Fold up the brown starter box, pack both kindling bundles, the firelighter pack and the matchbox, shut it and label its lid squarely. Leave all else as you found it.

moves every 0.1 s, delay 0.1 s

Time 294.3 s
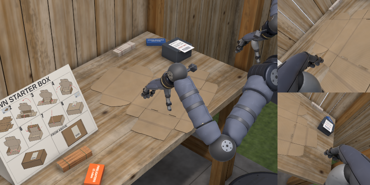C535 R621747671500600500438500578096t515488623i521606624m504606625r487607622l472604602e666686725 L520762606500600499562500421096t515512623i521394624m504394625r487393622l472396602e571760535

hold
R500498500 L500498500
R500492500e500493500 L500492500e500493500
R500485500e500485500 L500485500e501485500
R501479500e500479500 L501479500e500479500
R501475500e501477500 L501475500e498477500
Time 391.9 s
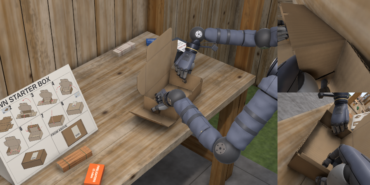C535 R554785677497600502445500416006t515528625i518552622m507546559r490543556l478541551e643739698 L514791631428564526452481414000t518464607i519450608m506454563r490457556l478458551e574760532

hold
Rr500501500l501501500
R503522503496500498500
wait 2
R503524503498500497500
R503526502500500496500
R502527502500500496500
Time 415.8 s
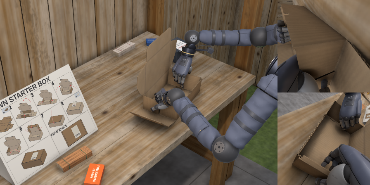C535 R554789678508599513447516416016t515525625i515568626m506543573r490541570l479539559e638736695 L514791632428565526452481414000t518465607i520451607m506454563r490457556l478458551e573759532

R497487498499500501500t501504499r500500499
R498484499497500502500m500500501
R499484501494500503500 L499504499500500501500
R501487502492500504500t501506499r500500498
R502493504489500506500r500499498
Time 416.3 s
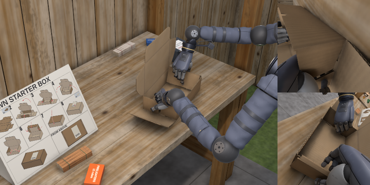C535 R553783677506599509447511416017t515524625i515568626m506543574r490541571l479539560e638735697 L514791632428564526452482414000t518465607i519450607m507454563r490457556l478458551e573759532

R502499505486500508500t500506499r500500498
R503503505485501509500r500500498
R503505505485501508500r500500498
R502505505486500508500m500500499r500500498
R501505504488500507500i499498499
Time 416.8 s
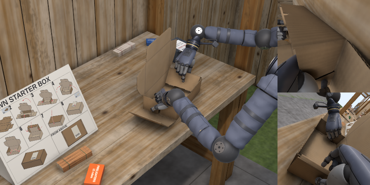C535 R554782678492598484447482417016t515525625i515568626m506544575r490541568l479539560e645741698 L514791632428564526452481414000t518465607i520451607m506454563r490457556l478458551e573759532

R501506504491500505500
R501506503
Rt500508498i500497499
Rt500507499i501495499r500500499
Rt501510498i502491498m500499497r500500497l500500498
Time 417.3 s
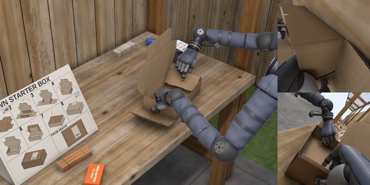C535 R554781679483594472450467420019t515524624i514569625m506546576r490541567l479539560e647743696 L514791632428564526452481414000t518465607i520451607m506454563r490457556l478458551e573759532

Rt501520495i503482495
R501507502t503532489i505471489m500499497r500500497l501500497
Rt504537486i505469487m500499496r500500497
R501508503t504537485i503476489r500500497l501501497
R501507504t504536485i500484493m500498495r500500497
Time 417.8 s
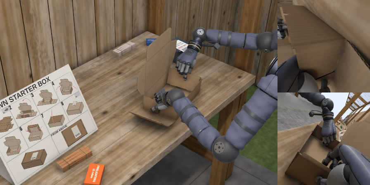C535 R554782678484595472450468420009t515528624i519553621m506550575r490540562l479539556e647743696 L514791632428564526452481414000t518465607i520451607m506454563r490457556l478458551e573759532

R502507504t504532487i501487494m500497495r500500497l500500498
R502508504499501499500m500497494l500500498
R502508505500501499500t505532486i503486493r500501497l500500498
R502510505501501498500t505531487m501497494l500501498
R502511506502501498500t505532486r500501498
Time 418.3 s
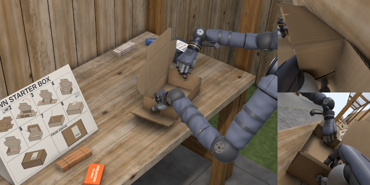C535 R554782679485595474450470419008t515530623i518554622m505552574r490541558l479540553e647743697 L514791632428564526452481414000t518465607i520451607m506454563r490457556l478458551e573759532

R502512506502501498500t505530487r500501498l500501499
R503513506501501498500t505531487i501485493l500501499
R503513506500501498500t503529488i501482490r499501499
hold
hold
